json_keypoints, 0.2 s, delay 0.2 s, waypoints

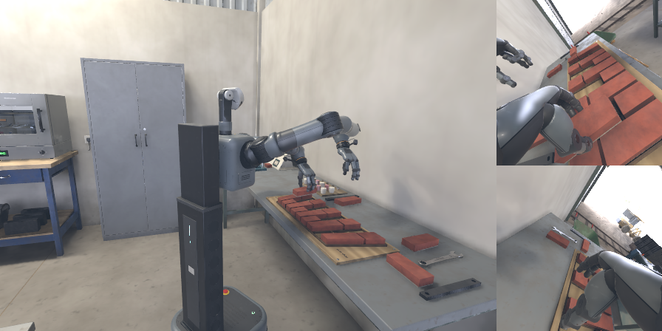R 479 -450 211, -2 -1 -100, -64 -77 2, 83, tips 17 -3 124, 28 96 125, 6 97 125, -13 40 67. L 448 -220 98, -1 0 -100, 29 96 0, 49, tips 17 -15 123, 27 -80 124, 6 -81 124, -14 -42 56. Base. Camera -767 -932 530, 71 67 -22, 69 -72 1
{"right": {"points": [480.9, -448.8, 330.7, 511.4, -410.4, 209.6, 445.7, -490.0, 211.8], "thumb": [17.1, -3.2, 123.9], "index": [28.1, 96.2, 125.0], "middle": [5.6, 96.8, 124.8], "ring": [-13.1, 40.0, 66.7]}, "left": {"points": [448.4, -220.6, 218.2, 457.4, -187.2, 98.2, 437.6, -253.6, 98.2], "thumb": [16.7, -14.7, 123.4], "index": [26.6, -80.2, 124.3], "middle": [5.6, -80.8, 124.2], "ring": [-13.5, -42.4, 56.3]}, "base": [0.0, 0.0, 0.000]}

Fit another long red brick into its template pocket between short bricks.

{"right": {"points": [480.3, -448.3, 331.7, 511.7, -409.9, 210.9, 445.7, -488.5, 212.4], "thumb": [17.3, -2.4, 124.5], "index": [27.9, 96.2, 125.0], "middle": [5.6, 97.0, 124.8], "ring": [-13.4, 40.8, 66.4]}, "left": {"points": [439.3, -239.4, 209.0, 448.1, -214.1, 88.8, 429.6, -266.1, 89.2], "thumb": [18.1, -32.9, 120.4], "index": [25.7, -70.3, 123.3], "middle": [5.6, -70.8, 121.9], "ring": [-13.3, -41.5, 57.0]}}
